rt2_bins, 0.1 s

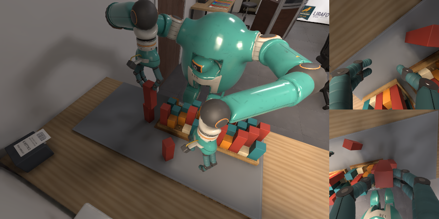R 514 -119 1044, 0 0 -100, -12 -99 0, 33, tips 0 -25 145, 12 24 146, -12 24 146. L 617 146 893, 0 1 -100, -59 -81 0, 55, tips 0 37 145, 12 -35 147, -12 -35 146. Base. Camera 900 151 1406, -61 -31 -73, -48 88 2

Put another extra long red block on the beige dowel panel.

0 121 145 131 129 128 133 219 128 128 128 128 128 128 128 128 128 128 128 128 128 128 128 144 128 128 128 128 128 128 128 128 128 128 128 128
